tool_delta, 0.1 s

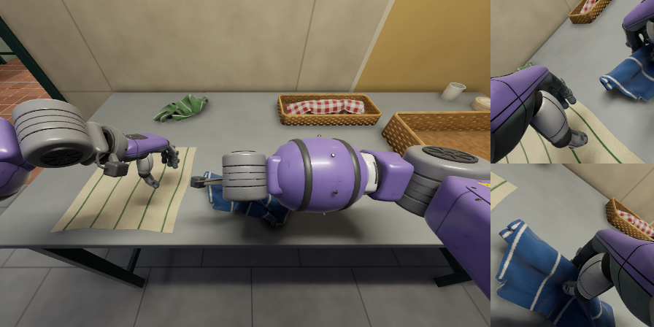R 1 422 279, 0 100 0, 16 0 99, 7, tips 16 37 123, 21 60 126, 4 59 125, -12 55 121. L -196 357 283, 0 100 0, -39 0 -92, 49, tips 15 -15 125, 21 -79 125, 4 -79 125, -13 -80 122. Base. Head 0 49. Camera 461, 0 75 66, 100 0 0

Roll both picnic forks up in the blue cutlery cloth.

R500500484500500500493t501513495i499490496m500496498r500499500 L500500500500500500501t500500500i500500500m500500500r500500500 B500500500 E500500
